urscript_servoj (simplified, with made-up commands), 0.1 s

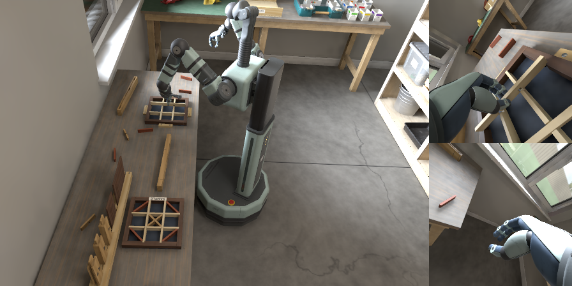R joints 151 -9 -60 125 -56 -6 -21, 424 -368 206, 0 0 -100, 100 0 0, 16, tips 13 25 104, 20 53 105, 5 54 105, -8 34 55. L joints 134 0 -16 121 -46 4 -66, 439 149 44, 4 0 -100, -50 86 -2, 4, tips 12 -31 104, 20 -47 105, 5 -47 105, -9 -36 47. Torso joints 664. Base. Camera -519 1458 1277, 31 -65 -69, -87 -49 7
right: servoj([2.6393, -0.1586, -1.0558, 2.1773, -0.9810, -0.1084, -0.3705])
right: rq_move(204)
right: set_thumb([0.013, 0.025, 0.104])
right: set_index([0.020, 0.053, 0.105])
right: set_middle([0.005, 0.054, 0.105])
right: set_ring([-0.008, 0.034, 0.055])
left: servoj([2.3385, 0.0030, -0.2828, 2.1201, -0.8106, 0.0633, -1.1540])
left: rq_move(244)
left: set_thumb([0.012, -0.031, 0.104])
left: set_index([0.020, -0.047, 0.105])
left: set_middle([0.005, -0.047, 0.105])
left: set_ring([-0.009, -0.036, 0.047])
set_torso([0.664])
set_base([0.000, 0.000, 0.0000])

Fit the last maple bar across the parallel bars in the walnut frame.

right: rq_move(203)
right: set_middle([0.005, 0.053, 0.105])
right: set_ring([-0.009, 0.033, 0.055])
left: servoj([2.3333, 0.0003, -0.2804, 2.1127, -0.8096, 0.0555, -1.1546])
left: rq_move(255)
left: set_thumb([0.014, -0.042, 0.101])
left: set_index([0.019, -0.042, 0.103])
left: set_middle([0.005, -0.042, 0.103])
left: set_ring([-0.009, -0.037, 0.047])
